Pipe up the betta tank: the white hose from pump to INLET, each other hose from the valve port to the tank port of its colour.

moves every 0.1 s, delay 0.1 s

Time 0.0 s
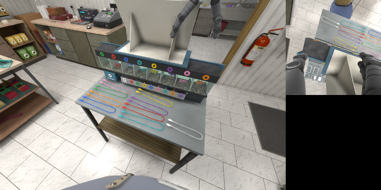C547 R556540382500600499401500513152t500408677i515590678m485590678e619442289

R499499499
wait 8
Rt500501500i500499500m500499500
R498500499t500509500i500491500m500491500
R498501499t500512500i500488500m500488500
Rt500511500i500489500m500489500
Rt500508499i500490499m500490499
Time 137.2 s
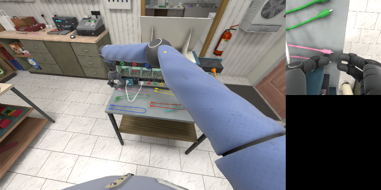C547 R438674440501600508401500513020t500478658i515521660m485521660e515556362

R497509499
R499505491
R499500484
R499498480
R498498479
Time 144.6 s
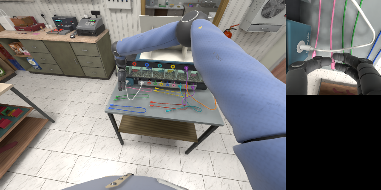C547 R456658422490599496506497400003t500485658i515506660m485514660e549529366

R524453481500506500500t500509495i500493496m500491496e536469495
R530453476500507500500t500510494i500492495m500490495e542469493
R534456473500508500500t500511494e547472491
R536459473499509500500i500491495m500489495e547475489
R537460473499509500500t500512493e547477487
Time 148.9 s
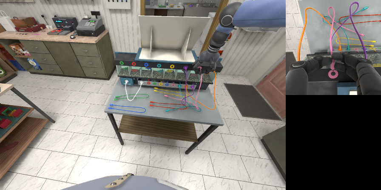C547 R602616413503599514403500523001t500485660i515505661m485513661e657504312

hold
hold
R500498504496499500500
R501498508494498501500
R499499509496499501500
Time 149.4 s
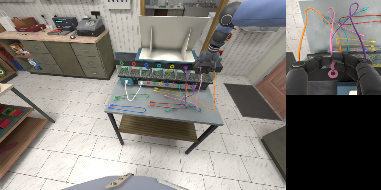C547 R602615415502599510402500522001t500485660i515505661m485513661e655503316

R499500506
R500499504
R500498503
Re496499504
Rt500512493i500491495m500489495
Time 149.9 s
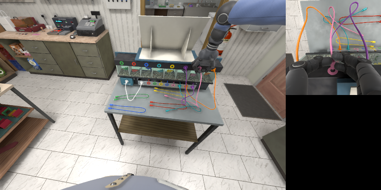C547 R603616418502600508402500522001t500485660i515505661m485513661e653503318

Rt500514492i500490494m500488494
Rt500515490i500489492m500486492
Rt500517489i500487492m500485492
Rt500519487i500486490m500483490
Rt500522484i500483488m500481488
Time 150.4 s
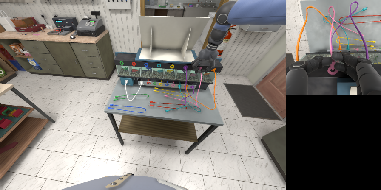C547 R603616418502600508402500522001t500485660i515504661m485513661e653503318

R499497501500499500500t500524483i500482487m500479487
R499497502t500524482
R499497502500499500500i500481487m500478487
R499497503t500524482
R499497505
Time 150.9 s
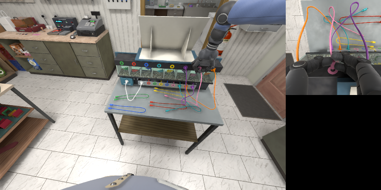C547 R603616418502600507402500520000t500486660i515504661m485513661e652503318

R499497507501499500500
R500497509
R500497511
R500497510
hold
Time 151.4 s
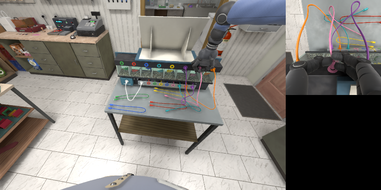C547 R603616420501600508402500518000t500486660i515504661m485513662e652504320

R499497505
R498496501
R498496500
hold
hold
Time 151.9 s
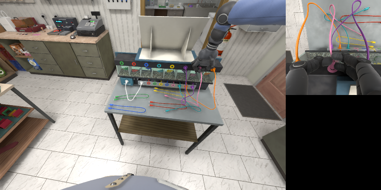C547 R603616419501600509402500517000t500486660i515504661m485513662e653503318

R498496504
R499496507
R499495510
R500495513
R500496513499503500500
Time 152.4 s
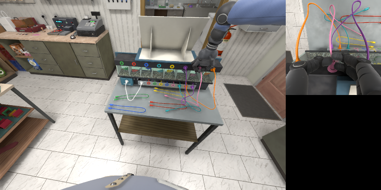C547 R603616420501600509401500517000t500486660i515504661m485513662e652504320

R500496512
R499496507
R498496501
hold
R498496501
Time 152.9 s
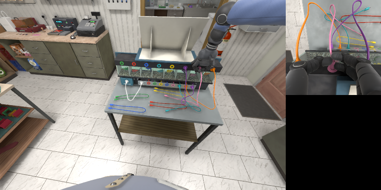C547 R603616420502600509401500517000t500486660i515503661m485512662e653504319

hold
hold
R498496500t500522484i500484488m500481488
R498496499t500511492i500497494m500491493
Rt500497497i500512498m500504497
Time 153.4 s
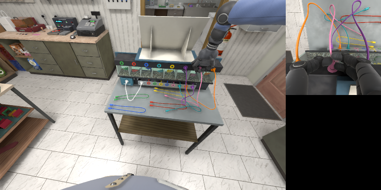C547 R603616419502600509402500518000t500486660i515504661m485512662e653504318

Rt500492499i500517499m500508498
Rt500491499i500517500m500509499
R497495500i500510501m500509501
R496489498499500500500t500498500i500503500m500507500e496495501
R493482495499497500500m500506500e497490498
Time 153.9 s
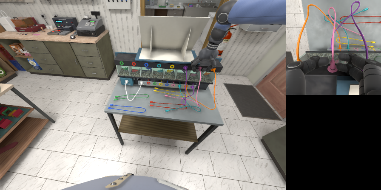C547 R603615419502600508402500518021t500477658i515522660m485521660e653503318

R486483491500491500500i500499500m500503500e498492498
R480489488500484500500m500499500e498494498
R470496485500477500500m500497500e497496500
R461499482500472500500e496497503
R454499479500470500500e494495504
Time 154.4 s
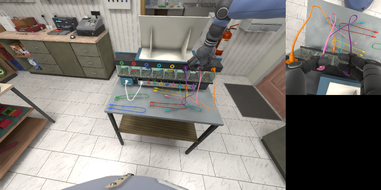C547 R590610412499600509401500483021t500478658i515521660m485522659e651497316

R450497477501469500500e492493504
R448498476501468500500e490494506
R448503477500468500500e487497511
R450518483499469501500e484505519
R454533490499471501500e482513525
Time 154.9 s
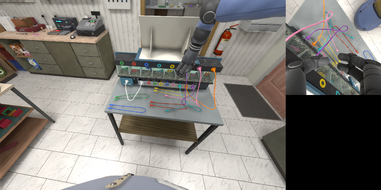C547 R565611401495600508425501434021t500478658i515521660m485522659e645493320

R461545498500474501500e481521529
R467553503500478501500e481527530
R475557506500483501500e483532529
R484559508501486501500e486537526
R497559510501491501500e493538520
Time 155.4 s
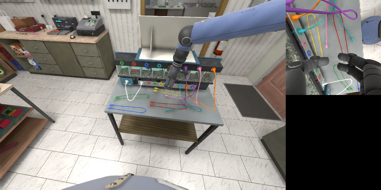C547 R547639401491600503460499408021t500478658i515521660m485522659e633504335

R509558512e498539515
R518550513501502501500
R522539511501505500500
R519525508501505500500
R513515505501504500500
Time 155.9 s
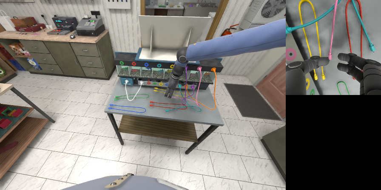C547 R554667408490599503461499408021t500478658i515521660m485522659e633523342

R506506501
hold
hold
R500499500
hold
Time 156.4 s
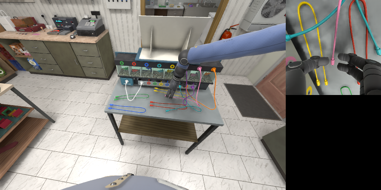C547 R556669408490599504460500409021t500478658i515521660m485522659e634525342

R501500500
hold
hold
R499498500
hold
hold
